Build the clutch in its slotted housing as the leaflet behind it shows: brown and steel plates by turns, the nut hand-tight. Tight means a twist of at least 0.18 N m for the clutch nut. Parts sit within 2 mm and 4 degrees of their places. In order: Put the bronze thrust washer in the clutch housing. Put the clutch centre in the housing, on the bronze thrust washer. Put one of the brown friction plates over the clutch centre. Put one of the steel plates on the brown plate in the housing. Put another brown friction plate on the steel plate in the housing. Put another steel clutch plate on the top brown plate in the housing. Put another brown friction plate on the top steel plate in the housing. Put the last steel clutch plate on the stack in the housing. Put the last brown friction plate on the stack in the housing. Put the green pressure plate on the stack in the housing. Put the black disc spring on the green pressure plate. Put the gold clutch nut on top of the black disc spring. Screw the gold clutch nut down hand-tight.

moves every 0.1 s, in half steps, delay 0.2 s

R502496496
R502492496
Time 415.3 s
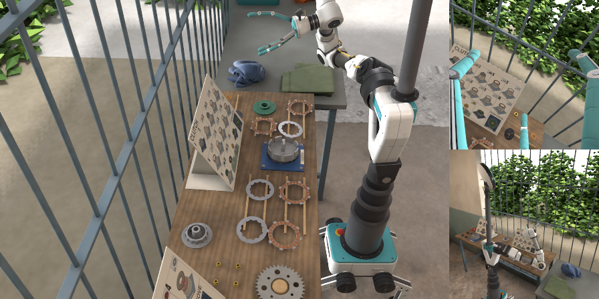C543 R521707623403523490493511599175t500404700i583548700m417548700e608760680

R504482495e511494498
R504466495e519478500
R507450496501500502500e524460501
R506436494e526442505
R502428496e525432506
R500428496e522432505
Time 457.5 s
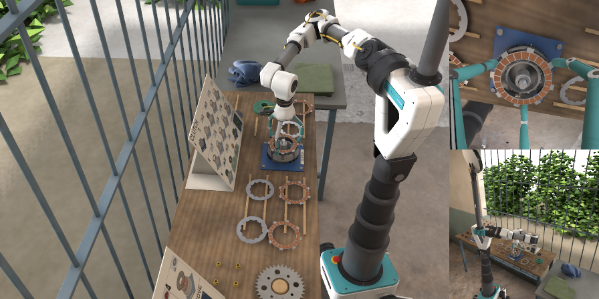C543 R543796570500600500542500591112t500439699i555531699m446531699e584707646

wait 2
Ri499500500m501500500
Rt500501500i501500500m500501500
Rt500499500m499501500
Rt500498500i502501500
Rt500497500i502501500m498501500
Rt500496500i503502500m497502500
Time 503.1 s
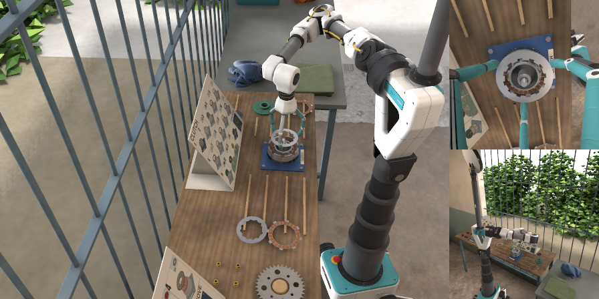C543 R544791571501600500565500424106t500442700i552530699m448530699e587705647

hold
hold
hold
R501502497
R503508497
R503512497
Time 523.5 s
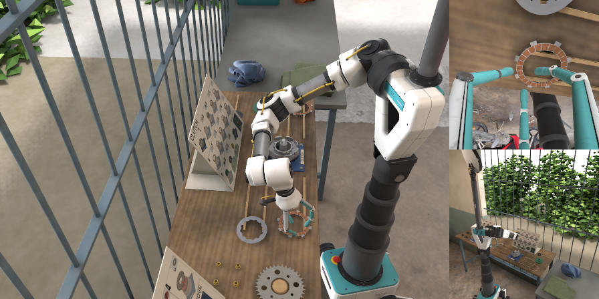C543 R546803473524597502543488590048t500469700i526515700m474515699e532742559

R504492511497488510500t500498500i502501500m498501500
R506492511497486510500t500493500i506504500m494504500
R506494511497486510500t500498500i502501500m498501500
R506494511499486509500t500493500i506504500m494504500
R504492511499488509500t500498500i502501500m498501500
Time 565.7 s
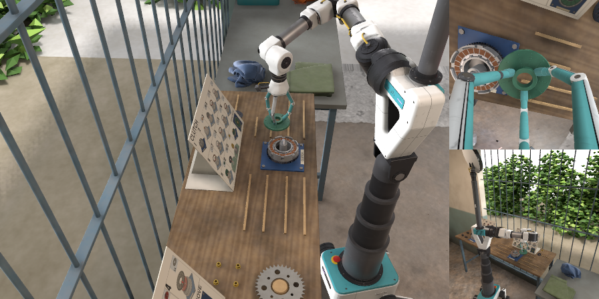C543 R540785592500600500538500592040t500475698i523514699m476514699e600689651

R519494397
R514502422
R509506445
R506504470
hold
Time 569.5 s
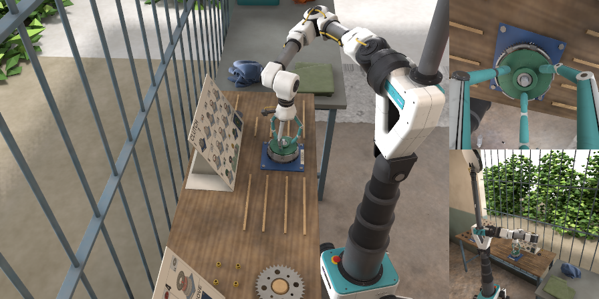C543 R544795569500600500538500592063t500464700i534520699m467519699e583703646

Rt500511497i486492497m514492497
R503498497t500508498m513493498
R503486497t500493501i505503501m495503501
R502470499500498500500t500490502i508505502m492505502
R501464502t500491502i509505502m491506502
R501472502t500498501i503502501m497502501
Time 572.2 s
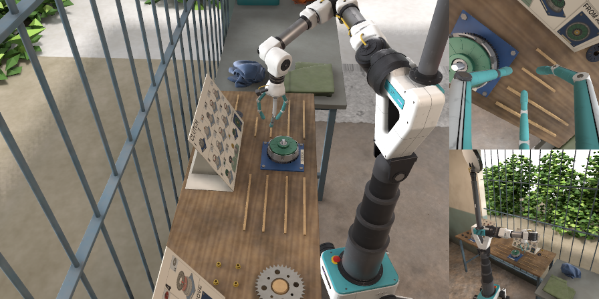C543 R532790605490599502495497600052t500468699i528517700m472516700e606683651

R430526611511454511500
R421526604511454511500
R415524598511454511500
R414522585511458511500
R421520570510462509500
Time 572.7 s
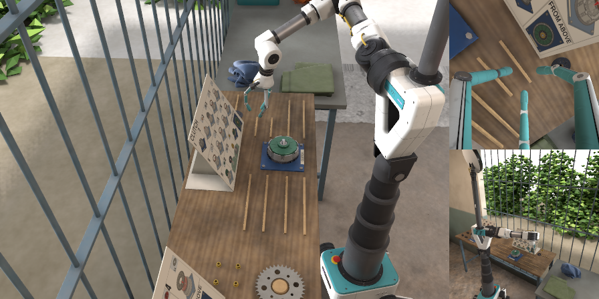C543 R517795628482598503465490593052t500468699i528517700m472516700e606685651

R438514551509472507500
R457510533507480506500
R477504517
hold
hold
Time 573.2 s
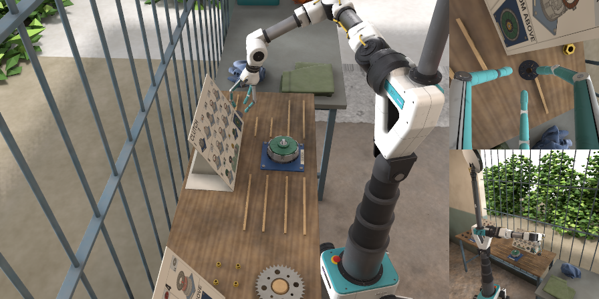C543 R503799641476597504446484582052t500468699i528517700m472516700e600690651

R501496497
hold
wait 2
R499506498
R495516498501498497500
R491534499
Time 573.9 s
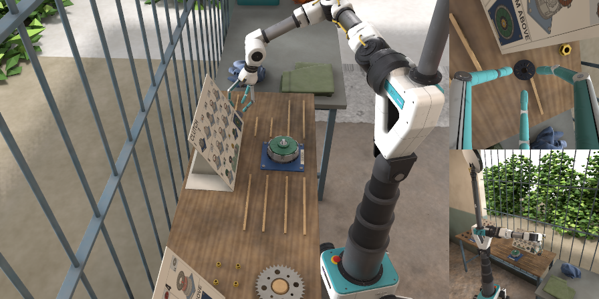C543 R502800641475597504445483582052t500468699i528517700m472516700e600690651

R487546499
R489546500499500498500
R491538499
R496526500
R497518497
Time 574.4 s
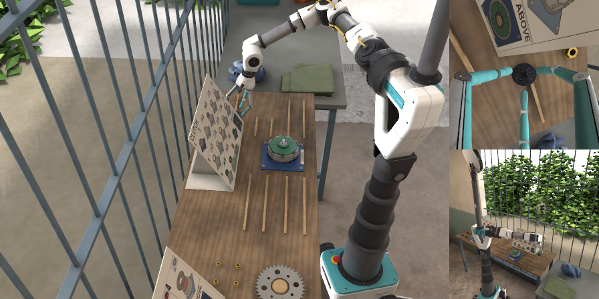C543 R500808642477597504444484581052t500468699i528517700m472516700e595695650

hold
hold
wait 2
Rt500505500i495497500m505497500
Rt500511500i490494500m510494500
Rt500512500i489494500m510494500
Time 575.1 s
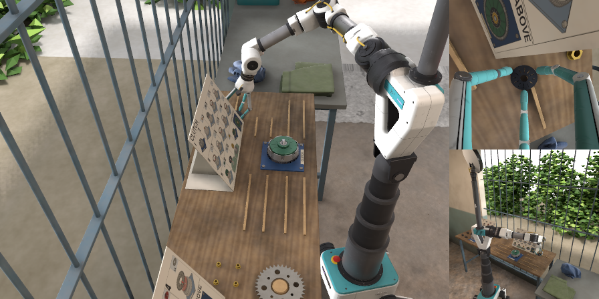C543 R499811642477597504444484581052t500468699i528517700m472516700e593696650

Rt500504499i494497498m505497498
Rt500507497i490494496m511493496
Rt500508497i488493496m513492496
Rt500509497i487492496m514492496
Rt500511497i486491495m516491495
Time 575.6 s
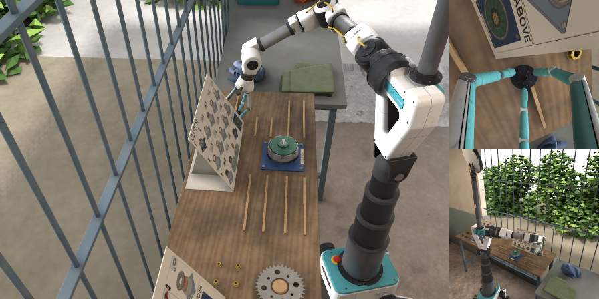C543 R499810642477597504444484581040t500474699i522513699m476513699e593696650

Rt500512497i484491495m517490495
Rt500513496i483490494m519490494
Rt500514496i481489493m520489493
Rt500515496i480488493m522488493
hold
R504490499
R507480497
R522472492
R539470485499502498500
R562468477499504496500
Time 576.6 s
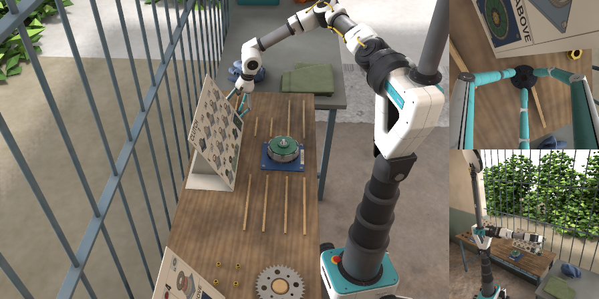C543 R499809642477597504444484581040t500475699i522513699m476514700e595695650

R579466466498504494500
R586462445497506493500
R588458420497506491500
R579454398496506489500
R572454384497508486500e518488502
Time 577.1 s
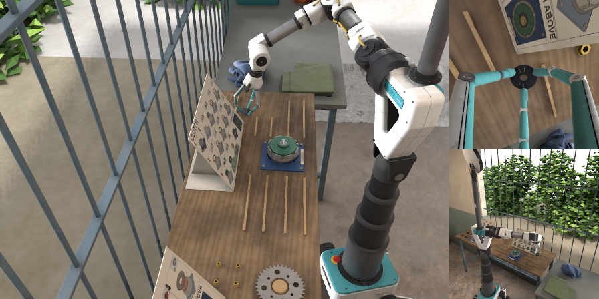C543 R512803636480598503446486583040t500475699i522513699m476514700e603686651

R563454376498508488500
R557454372498508488500
R554456369496508489500
R554456369496508489500
R553456367496508489500
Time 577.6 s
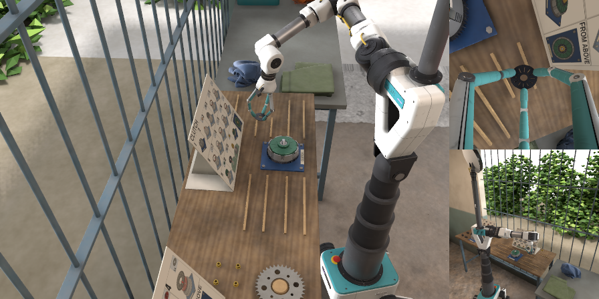C543 R526795612488599503450491586040t500475699i522513699m476513700e605685651

R552456370497508486500
R551460372498508488500
R548466377498506488500
R544476390499504492500
R539486404497504493500
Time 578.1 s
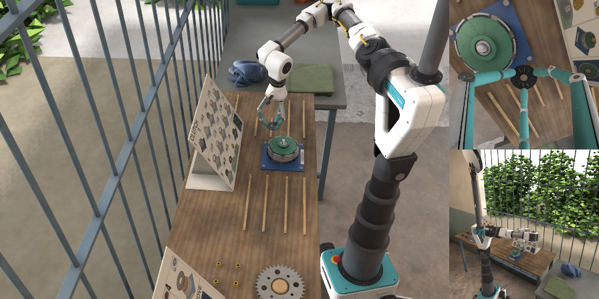C543 R537786587496600501454497589040t500475699i522513699m476513700e595692650

R531498429
R522504449499504496500
R514504469
hold
hold
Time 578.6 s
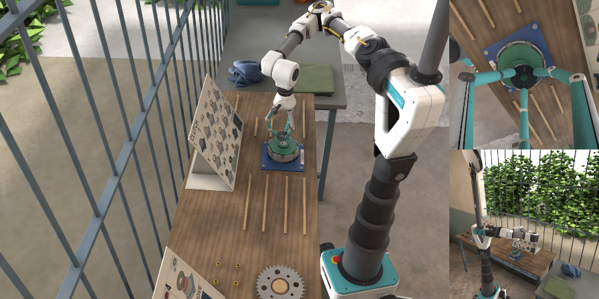C543 R543785570500600500457500590040t500475699i522513699m476513700e585700647

hold
hold
R499504498
R499510498
R499516498
R501518497
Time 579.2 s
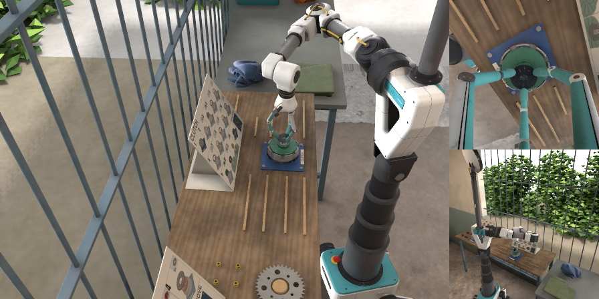C543 R544786569500600500457500590040t500475699i522513699m476513700e584700647

R502518499
R504518499
R504518499
R503516497
hold
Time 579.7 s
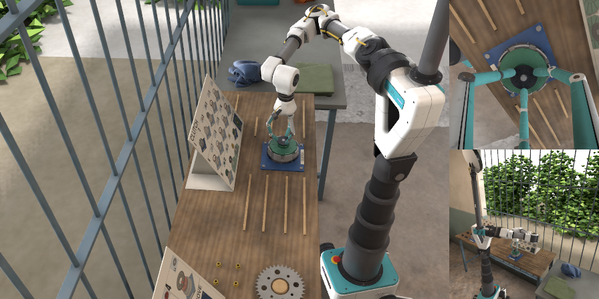C543 R543790570500600500457500590040t500475699i522513699m476513700e584702646

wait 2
Rt500516496i479488493
Rt500510497i486491495m516491495
Rt500500499i497498498m505498498
Rt500493501i505502500m497502500
Rt500492501i507504500m495503500
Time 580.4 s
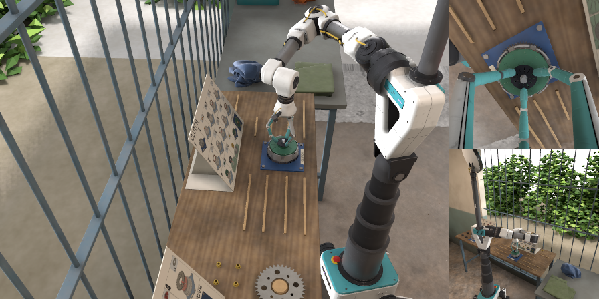C543 R543791569500600500457500590040t500475699i522513699m476513700e584702646

Ri507504501m494504500
Rt500498500i503502500m496502500
Rm499501500
hold
Rm501500500
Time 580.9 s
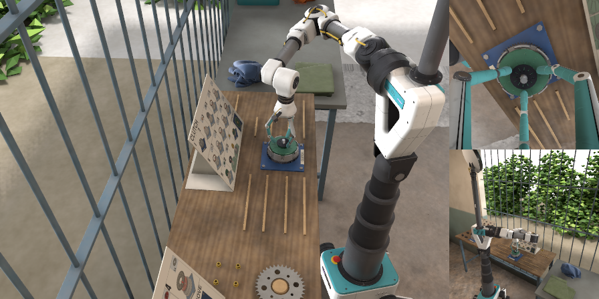C543 R543792569500600500457500590053t500467699i529516699m471517699e584702646

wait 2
R502488499
R500476500
R498462507500504500500
R496456518500508500500
R488464543500518500500t500504499i495497499m506497499
R482476566500524500500t500501500i499500500m501499500
R474492584500528500500t500504499i495497499m505497499
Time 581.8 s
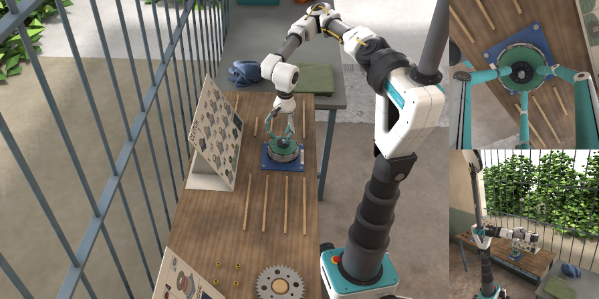C543 R543786572500600500460500592051t500468699i528516699m473516699e587699648

R472502591498528501500t500499501i501500501m499500501
R472508591498532501500i501501501m498501501
R472510591498538501500t500499501i501501501m499501501
R471510594500544500500i500501500m499501500e546474509
R467512602499548498500t500501500i499499500m501499500e541478506
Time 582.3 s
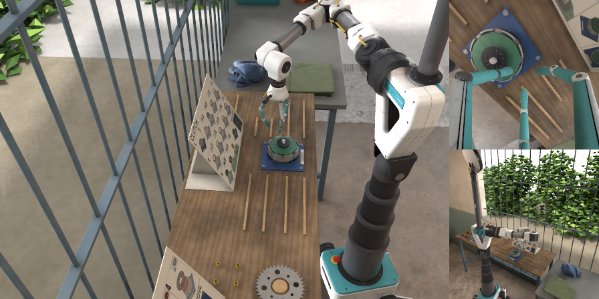C543 R537786590500600499481501598049t500468700i527515699m474515700e598689650

R464514609499550498500t500501500m500499500
R463516618500550500500m501499500
R462518621500548500500t500501500
R462518623500548500500t500501500i499500500m501500500
R459516618498548501500t500501500
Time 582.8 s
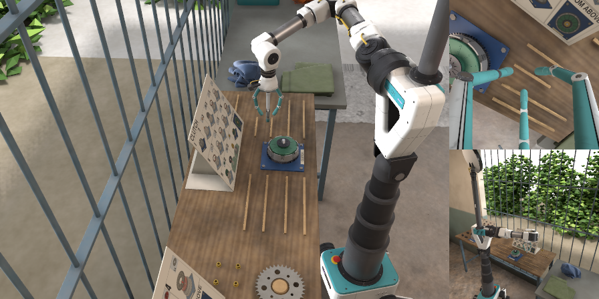C543 R529789612501600498514502599047t500470700i526515699m474514700e604686651

R455516613498548501500t500501500m501499500
R448516601500548500500t500501500m501500500
R439516589500548500500
R428516576500548500500t500501500i499499500m501500500
R419516564500548500500t500501500m501499500
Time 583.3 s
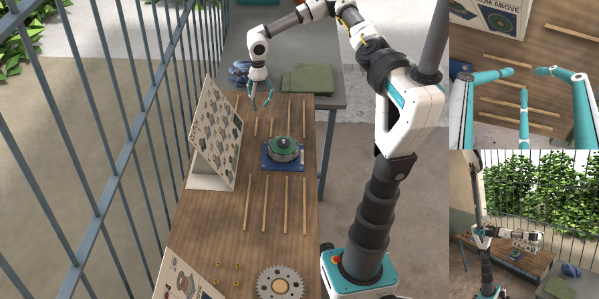C543 R519793635500600496546503589044t500471700i525515699m475514700e601688651

R409516549500548500500t500505499i495497499m505496499
R400516535500550500500t500502500i499499500m501499500
R391516521500550500500
R383516512499548498500
R377516503499548498500
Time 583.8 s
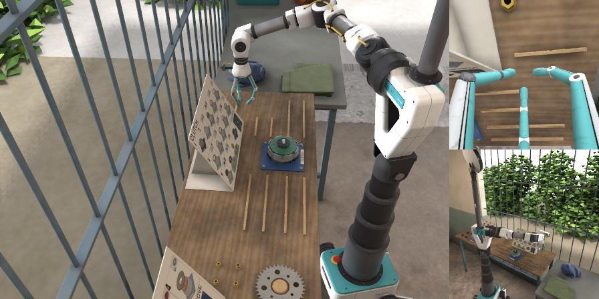C543 R501797645500600495573504568039t500474699i522513699m478513699e587699648

R376516499499548498500t500501500i499500500m501500500
R383514496502544499500
R396512496502540499500
R422508497502530499500
R448504498503522501500
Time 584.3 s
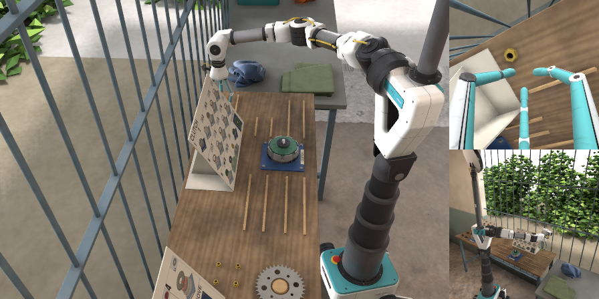C543 R476801646500600493591503541038t500475700i522513699m478513699e564711635

R474500499
R491498499501506502500
R499496498
hold
hold
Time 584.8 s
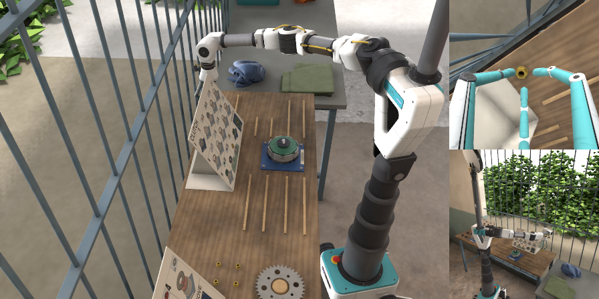C543 R469802646499600494595503532038t500475700i522513699m478513699e556713629

hold
R504502492
R504512488
R503526484
R502536482
R501538487
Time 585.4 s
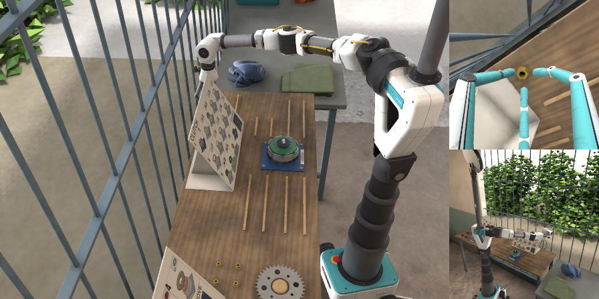C543 R468804645499600494595503532038t500475700i522513699m478513699e556714629

R502532489
R504524492
R502516495
hold
hold
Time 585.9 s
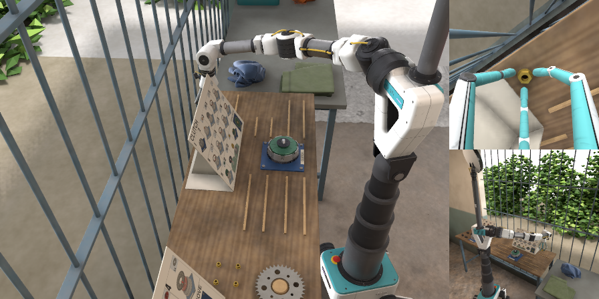C543 R468811643499600494595503532038t500475700i522513699m478513699e554717626

R505498496
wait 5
R506494498
hold
hold
hold
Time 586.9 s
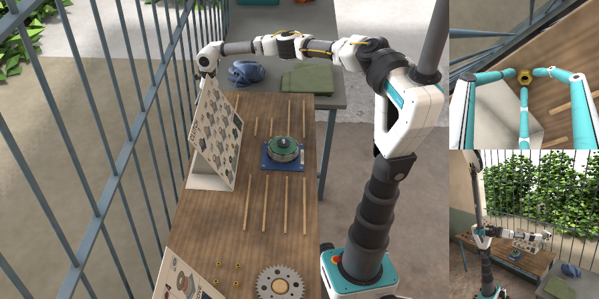C543 R468812643499600494595503532038t500475700i522513699m478513699e555717627

Rt500503500i498499500m502499500
Rt500508500i493496500m507496500
Rt500512500i490494500m510494500
Rt500501500i499499500m501499500
Rt500507498i492495497m508495497
Rt500515494i482489492m518489492
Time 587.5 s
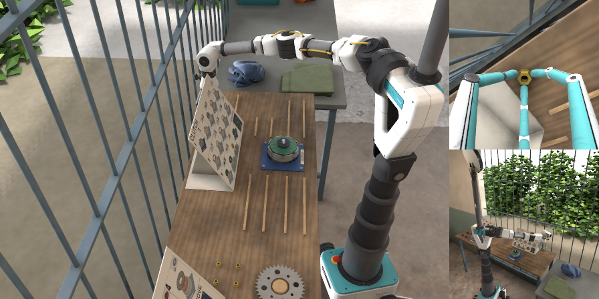C543 R468812643499600494595503532022t500484700i515509700m485509700e555717627

Rt500524491i471483487m529483487
Rt500523491
Rt500515495i480488492m520488492
hold
hold
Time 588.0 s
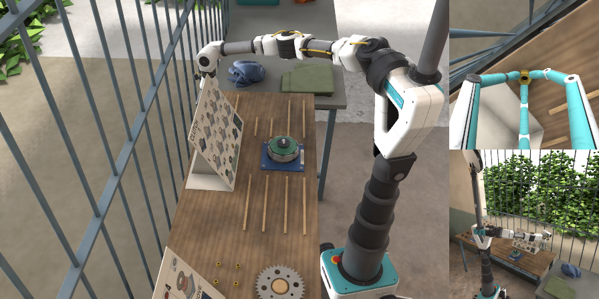C543 R468812643499600494595503532018t500486698i514509698m487508698e555717627

R506486498
R510478503
R523468515
R540464528
R561462531500494500500
R581462529500486500500
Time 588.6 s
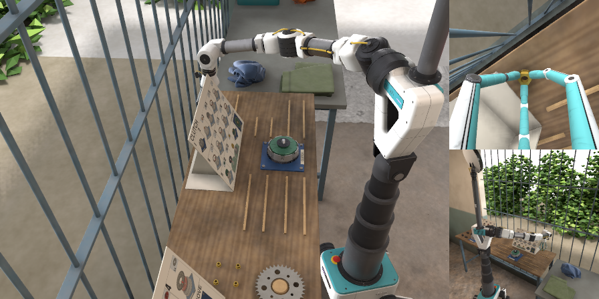C543 R471808645499600494595503532018t500485698i514509698m486508699e558715630

R604464517501474502500
R624466501501464502500
R638468487503456501500
R640468476503452501500i479487491m521488491
R635470462501450502500t500518494i476486490m524486490
